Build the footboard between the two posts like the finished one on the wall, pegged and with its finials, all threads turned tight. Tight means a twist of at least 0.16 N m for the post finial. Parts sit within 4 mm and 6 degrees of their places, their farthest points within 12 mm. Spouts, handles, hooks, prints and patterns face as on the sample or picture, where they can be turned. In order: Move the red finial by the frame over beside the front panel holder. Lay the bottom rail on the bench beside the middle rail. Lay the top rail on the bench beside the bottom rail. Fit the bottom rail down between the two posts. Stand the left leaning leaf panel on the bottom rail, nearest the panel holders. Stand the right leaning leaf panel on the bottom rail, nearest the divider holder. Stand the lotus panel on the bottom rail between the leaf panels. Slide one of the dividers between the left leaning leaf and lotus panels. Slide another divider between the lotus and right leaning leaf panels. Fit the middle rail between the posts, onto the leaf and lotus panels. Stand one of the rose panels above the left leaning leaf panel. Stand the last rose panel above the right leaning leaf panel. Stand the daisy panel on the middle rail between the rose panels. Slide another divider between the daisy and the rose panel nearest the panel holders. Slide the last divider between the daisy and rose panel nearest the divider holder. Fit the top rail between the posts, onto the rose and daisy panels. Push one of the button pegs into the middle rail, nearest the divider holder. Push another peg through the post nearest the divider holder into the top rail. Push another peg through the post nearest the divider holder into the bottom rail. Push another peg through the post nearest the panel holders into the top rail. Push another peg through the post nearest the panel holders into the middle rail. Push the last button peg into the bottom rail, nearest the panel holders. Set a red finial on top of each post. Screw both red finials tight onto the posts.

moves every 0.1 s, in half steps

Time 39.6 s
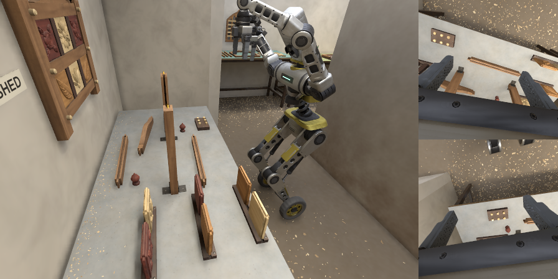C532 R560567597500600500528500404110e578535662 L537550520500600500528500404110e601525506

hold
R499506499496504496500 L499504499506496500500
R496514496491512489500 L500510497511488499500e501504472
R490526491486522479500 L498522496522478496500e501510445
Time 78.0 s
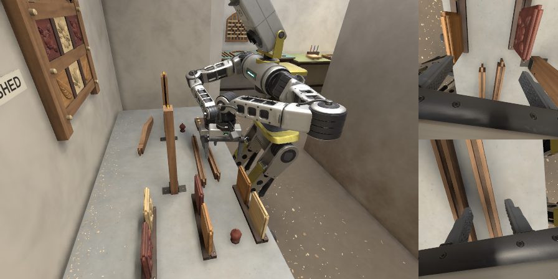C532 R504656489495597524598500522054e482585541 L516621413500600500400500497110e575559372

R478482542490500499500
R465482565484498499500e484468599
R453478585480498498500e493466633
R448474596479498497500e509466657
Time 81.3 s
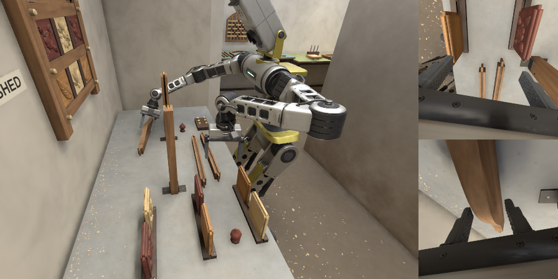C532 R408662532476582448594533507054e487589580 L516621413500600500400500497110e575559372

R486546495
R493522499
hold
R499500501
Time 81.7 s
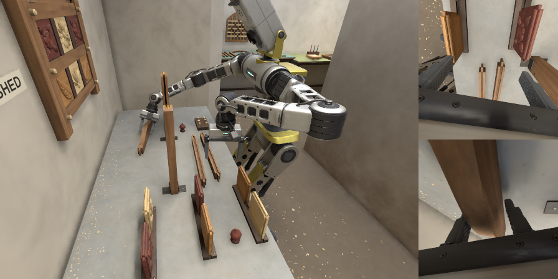C532 R407666532475582448594533507054e486593571 L516621413500600500400500497110e575559372

R499500501500500500460
R500500500500500500460
R500500500500500500460
hold
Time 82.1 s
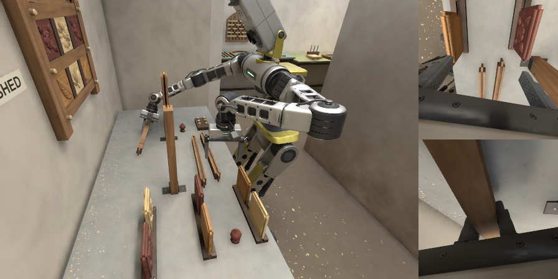C532 R407666532476582448594533508026e486593571 L516621413500600500400500497110e575559372

hold
hold
R499482499
R499458501e499470537
R500428508e499450558
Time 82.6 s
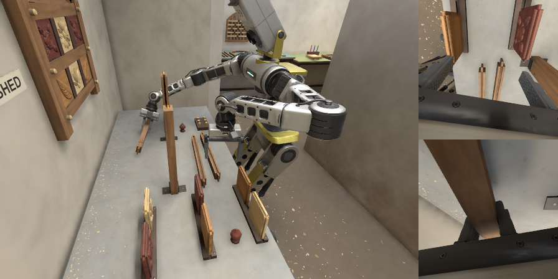C532 R407663532476582448594533507026e486590575 L516621413500600500400500497110e575559372

R508412521501500499500 Le499494501
R518406546507502495500
R528408571508502494500
R533416589510502492500
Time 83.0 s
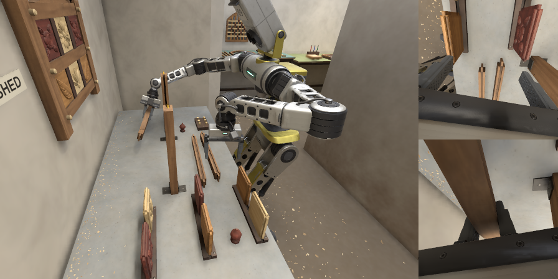C532 R410644541477585452595530507026e488577590 L516621413500600500400500497110e575559372

R536426597511502491500
R539434603511504491500
R539438606511504491500
R539442608512502489500
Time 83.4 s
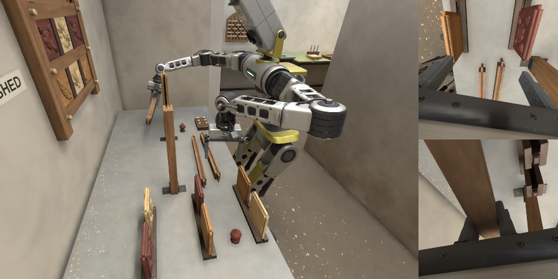C532 R418630563481590460597523507026e497568605 L516621414500600500400500497110e575559372

R541446610514502491500e539468543
R548450608514504491500
R559452599514504488500
R572460576511502488500
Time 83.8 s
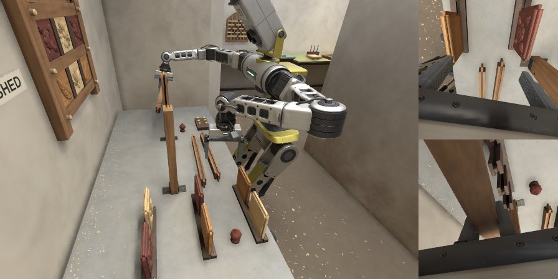C532 R429619585488594469599515506026e507563614 L516621414500600500400500497110e575558372

R583470548509500490500
R595486511507498490500
R601500475502498489500
R598514443498496490500
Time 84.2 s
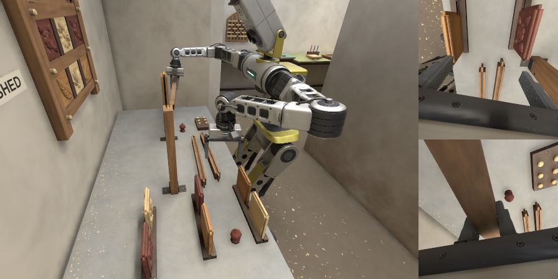C532 R449616589495596474600507507026e521563622 L516621414500600500400500497110e575558372

R594522423497496492500
R588528412495496493500
R580530405494494495500
R574534403493494496500
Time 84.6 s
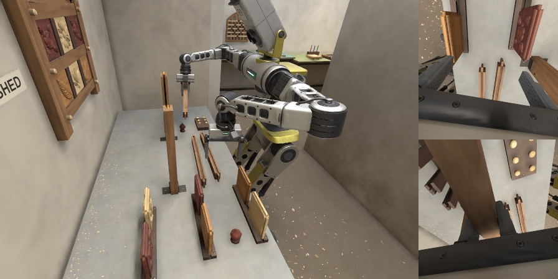C532 R467622571500596471599503510026e528564625 L516621413500600500400500497110e575558372

R571534400493496496500
R568534397490496496500
R564536396490494496500
R563536398491494498500e451506480
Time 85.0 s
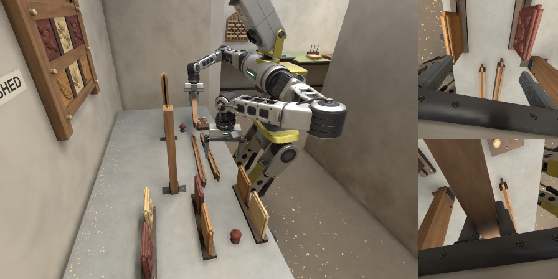C532 R482630550503594466599501512026e525565624 L516621413500600500400500497110e575558372

R564536396491494498500e442504475
R564536396491496498500
R563538398491496498500
R563538398491496498500
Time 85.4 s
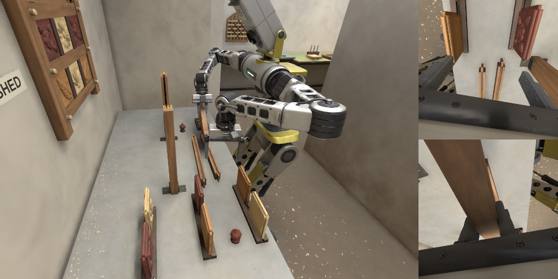C532 R495638528506592461599501515026e511568616 L516621413500600500400500497110e575559372

R563538398491494498500
R563540398491494498500
R564542399491496498500
R563544401491496498500
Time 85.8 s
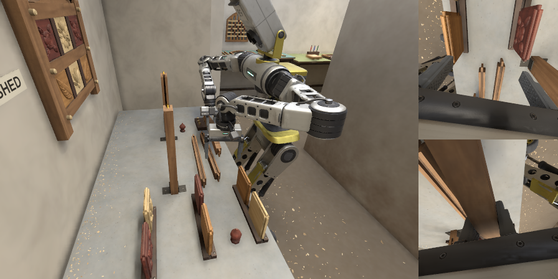C532 R507646509508590456598500518026e495579600 L516621413500600500400500497110e575559372

R560546403491496498500e462576401
R550544418493496499500e477566415
R537542439494498500500e493556437
R520544466
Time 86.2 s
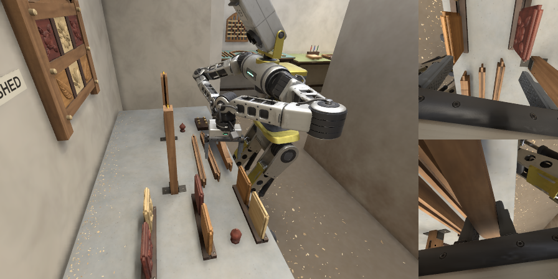C532 R520657489510587452598500521026e490594582 L516621413500600500400500497110e575559372

R506546487
R500542497
R500532500500498500500
R500516500
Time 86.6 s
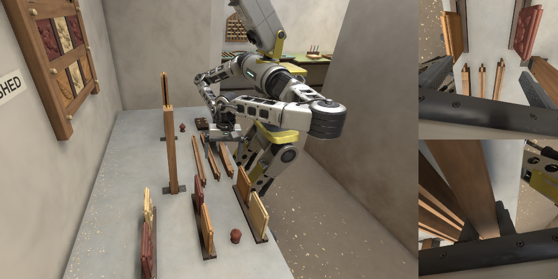C532 R521666487511587451598500521026e492599580 L516621413500600500400500497110e575559372

hold
hold
R500500500500500500518 L498508517501498499460
R500498500 L493518537504496498460
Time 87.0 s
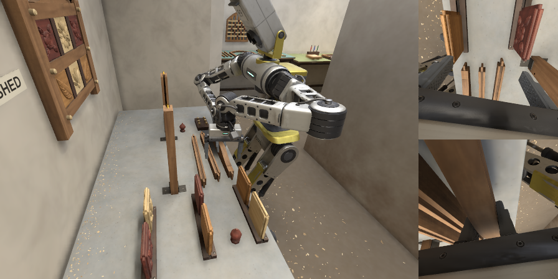C532 R521666487511587451598500522032e492599580 L516622415500600500400500496098e574559372

R499484501 L489532560504492498460
R499468501 L486544579504490498474e413480513
R500450500 L485556591504492498500e392482524
R497442500 L485562597503492500500
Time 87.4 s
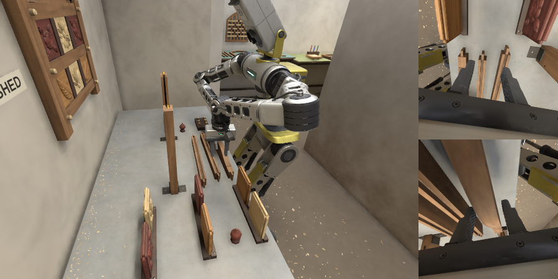C532 R521660487511587451598500522044e490596580 L513631430501600503400502490044e556555375

R490450505503500500500 L487566598501490501500
R478464510509500502500 L487568598500490500500
R454474521517502505500 L486570596499492501500
R432480530527502506500 L488570594497494503500
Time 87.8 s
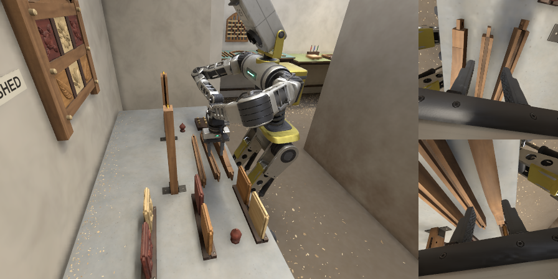C532 R516651490509590457598500521044e487588580 L511645451501600502401502484044e530561387

R425492538536502508500 L489566587497494503500e413546581
R434506540539500508500 L490558577499494501500
R457528542539498508500 L492544557499494501500
R477542541537498507500 L495528538
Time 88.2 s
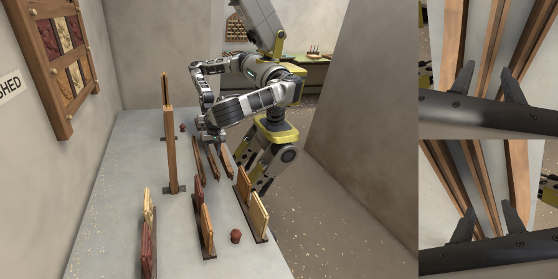C532 R502652498504598483598500521044e483580576 L509658467500600500402500479044e515570403

R489542533532500507500e490502461 L497514519
R495532523522500506500 L499504504500500500500
R499518513511500502500
hold
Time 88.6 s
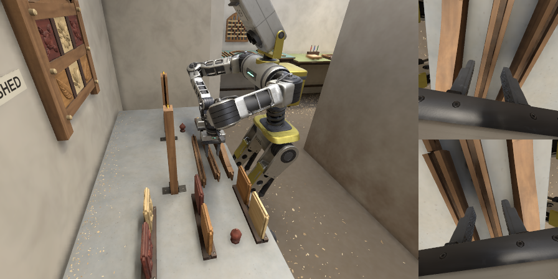C532 R501659504500600500598500521044e481581570 L508660470500600500402500479044e514572405

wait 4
R501500499
hold
hold
hold
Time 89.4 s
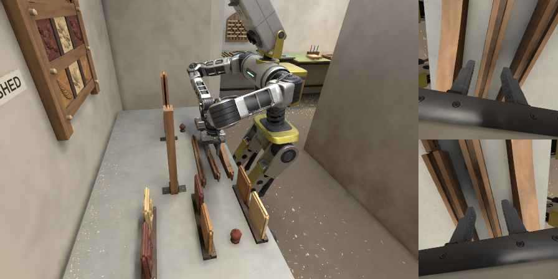C532 R501659504500600500598500521044e481581569 L508659470500600500402500479044e514572405

R499512501 L500512503
R497526503500498500500 L499524504
R496540504 L500538506
R496546504500498500500 L497546506499498501500
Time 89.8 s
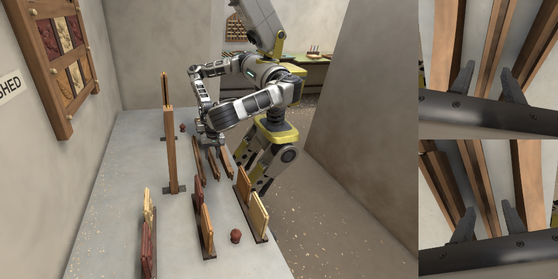C532 R500666504501600500598500522044e482584569 L508666470500600500402500479044e513576407

R497540503 L499540504
R500528500 L499528501
R500514500 L500514500
hold
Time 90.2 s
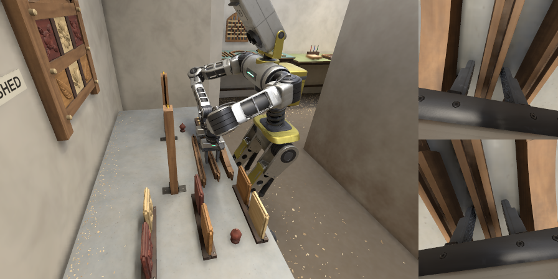C532 R500671504500600500597500522044e483588569 L508671471500600500402500478044e513580408

hold
R500500500500500500460 L500500500500500500460
R500500500500500500460 L500500500500500500460
R500500500500500500474 L500500500500500500460
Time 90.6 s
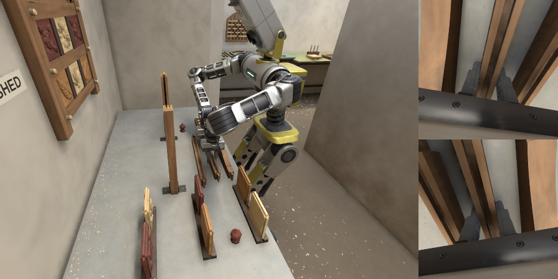C532 R500671504500600500597500522026e483588569 L508671471500600500402500478025e513580409

L500500500500500500490
L500500500500500500490
L500500500500500500490
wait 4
R500482500 L500482500
R497460500 L499458499
R491430498 L491430498e498450487
